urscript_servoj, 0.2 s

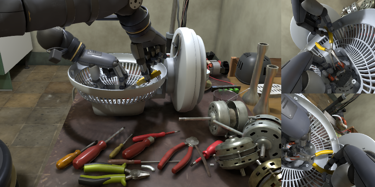R joints 82 9 -80 49 86 -58 -39, 707 -3 122, 20 -16 -97, 32 94 -9, 0, tips 16 38 123, 17 58 125, 7 45 63, -10 43 56, -22 42 51. L joints 76 25 -101 99 -163 75 -83, 612 59 50, 31 3 -95, -95 -6 -31, 21, tips 15 -28 124, 24 -64 125, 6 -65 126, -10 -40 66, -21 -39 60. Torso joints 352. Camera 666 -646 396, 3 89 -45, 100 -2 2
servoj([1.4300, 0.1535, -1.3907, 0.8581, 1.4972, -1.0168, -0.6835]) # right
rq_move(255) # right
set_thumb([0.016, 0.038, 0.123]) # right
set_index([0.017, 0.058, 0.125]) # right
set_middle([0.007, 0.045, 0.063]) # right
set_ring([-0.010, 0.043, 0.056]) # right
set_little([-0.022, 0.042, 0.051]) # right
servoj([1.3290, 0.4420, -1.7636, 1.7360, -2.8398, 1.3122, -1.4567]) # left
rq_move(198) # left
set_thumb([0.015, -0.028, 0.124]) # left
set_index([0.024, -0.064, 0.125]) # left
set_middle([0.006, -0.065, 0.126]) # left
set_ring([-0.010, -0.040, 0.066]) # left
set_little([-0.021, -0.039, 0.060]) # left
set_torso([0.352])

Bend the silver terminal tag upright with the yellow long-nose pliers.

servoj([1.4300, 0.1537, -1.3906, 0.8587, 1.4971, -1.0164, -0.6821]) # right
rq_move(254) # right
set_thumb([0.020, 0.056, 0.116]) # right
set_index([0.020, 0.037, 0.115]) # right
set_ring([-0.011, 0.043, 0.056]) # right
set_little([-0.021, 0.041, 0.051]) # right
servoj([1.3334, 0.4396, -1.7610, 1.7358, -2.8346, 1.3131, -1.4604]) # left
rq_move(186) # left
set_thumb([0.014, -0.023, 0.125]) # left
set_middle([0.006, -0.064, 0.126]) # left
